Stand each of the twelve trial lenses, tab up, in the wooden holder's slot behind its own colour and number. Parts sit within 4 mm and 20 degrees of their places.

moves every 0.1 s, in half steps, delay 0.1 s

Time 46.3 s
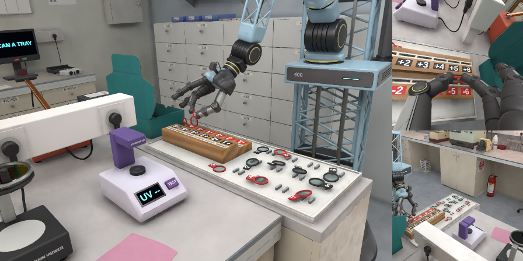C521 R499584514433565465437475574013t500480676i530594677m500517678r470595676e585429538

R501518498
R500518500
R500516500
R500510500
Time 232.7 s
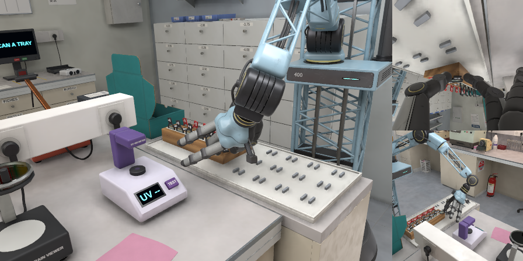C521 R518594455481573565403496476025t500474676i530625657m500523678r470625657e583476489

Rt500505500m500495500
R500500500t500505500m500495500
Rt500505500m500495500e493502502
Rt500501499m500498499
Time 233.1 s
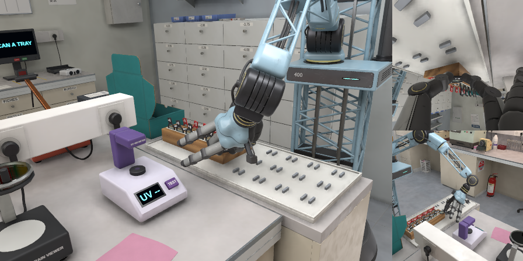C521 R518594455481573565403496476015t500479676i530625657m500518679r470625657e583476489

Rt500503498i500497502m500494497r500498501
Rt500506497i500493506m500489495r500494505
Rt500508497i500493506m500488495r500492507
R500498500i500492506m500489496r500492506
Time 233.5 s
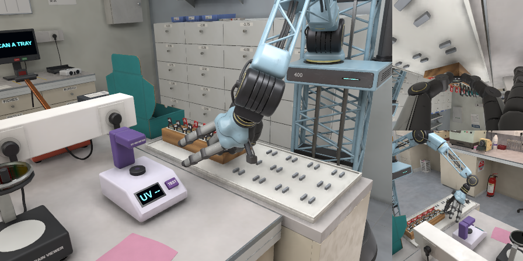C521 R518594455481573565403496476013t500480675i530621660m500517677r470621660e582477489

R500490500i500492506r500492506
R502482501499502502500i500492506r500492506
R502476504488506506500i500492505r500492505
R501472508473510514500i500492505r500492505
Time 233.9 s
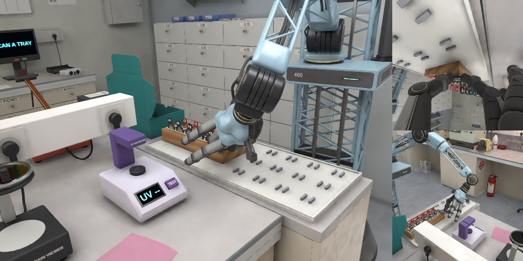C521 R518592455481574565403495477013t500480675i530612667m500517677r470612667e582475490

R500468516460514521500i500492505r500492505e545404544
R503472518452518525500i500492505r500492504e571396542
R502472520445522527500i500492505r500493504e578394550
R502472522439524528500
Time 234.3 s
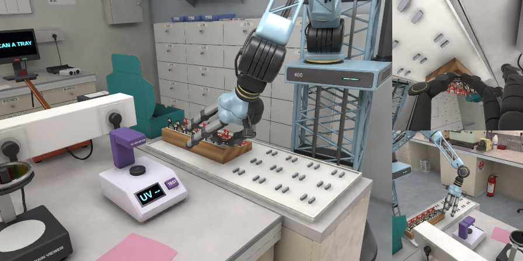C521 R518586457472588540404472496013t500480675i530601674m500517677r470601674e595453500

R502474527437526527500r500495502
R503478525437526527500
R502482520442524525500
R503486515450520521500i500500499r500498501
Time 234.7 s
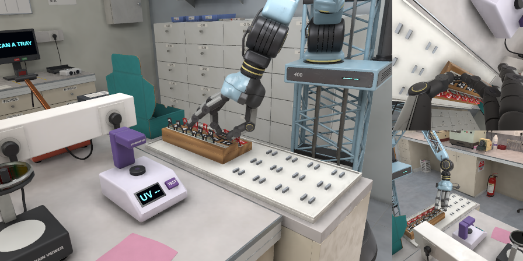C521 R518582462461591510412459525013t500480675i530598675m500517677r470596676e604439510

R502490514458518517500
R502494514462516516500
R503494513462516516500i500497501
R502494514462516516500
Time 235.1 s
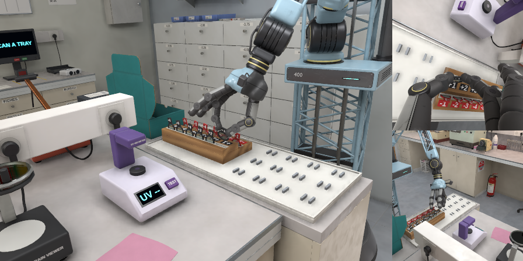C521 R518580464448584486423461551013t500480675i530598675m500517677r470595676e620434511

R500494513462516516500
R500494513463514517500
R500496513462514518500e562538455
R500500510469512513500e540536463
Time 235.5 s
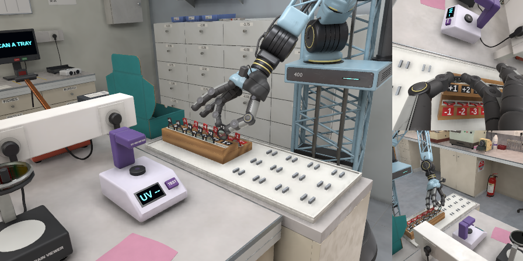C521 R518579466439574472432468566013t500480675i530595676m500517677r470594677e631438505

R498504509480508509500e524528470
R499504504491504505500e512518482
hold
R500502500499500502500
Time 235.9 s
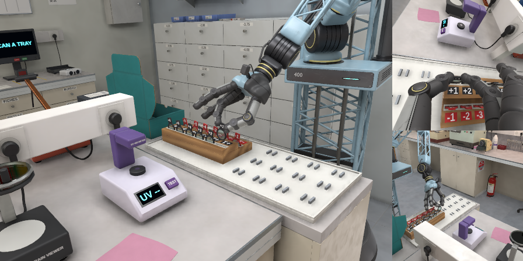C521 R519580467433566467438474574013t500480675i530595676m500517677r470594677e637443500

hold
hold
hold
R497512500
R496522499
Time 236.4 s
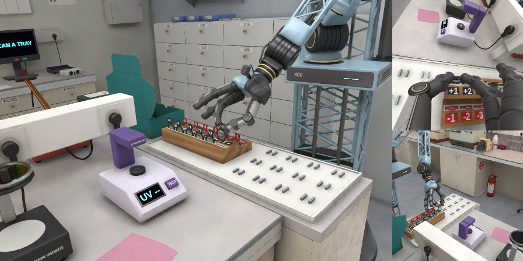C521 R518580467433566466438474574013t500480675i530595676m500517677r470594677e637444499

R497526497
R500518500
R502508501
hold
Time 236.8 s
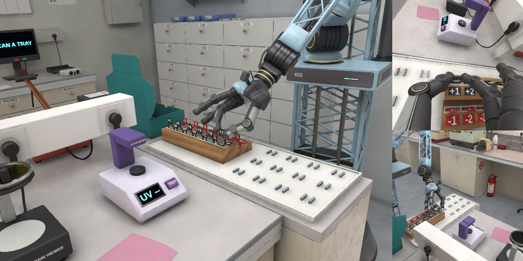C521 R518584467433566466438474574013t500480675i530595676m500517677r470594677e636447496

hold
hold
R499506502
R499514502e497514487
R500518500e498516486
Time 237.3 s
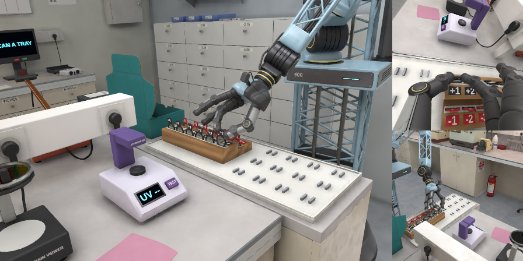C521 R518585467433566466438474574013t500480675i530595676m500517677r470594677e635449495

R501514498t500505498m500492497e499512489
R500506500t500502499m500497499e499506494
Rt500499500m500501500e498502499
hold
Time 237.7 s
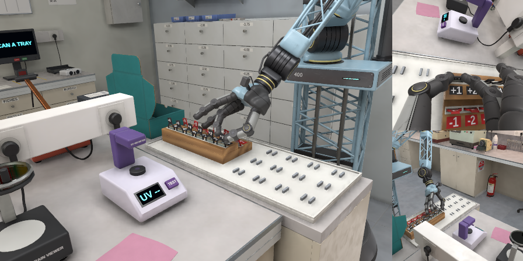C521 R518588467433566466438474574014t500480675i530595676m500517678r470594677e635450493

Rt500499500m500501500
Rt500499500m500501500
Rt500497500m500502500
Rt500497500
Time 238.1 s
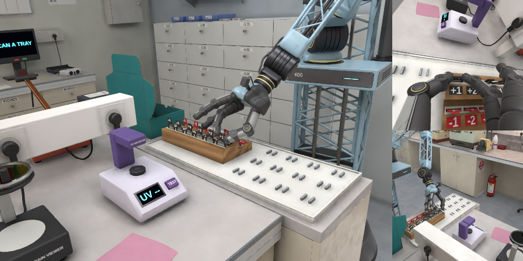C521 R518588467433566466438474574017t500478676i530595676m500519678r470594677e635450493

Rt500498500i500504498m500502500r500504498
Ri500515492m500502500r500516491
R500498500t500499500i500520489r500517491
R506486502i500520488r500516490
R513472506i500515489m500501500r500515489
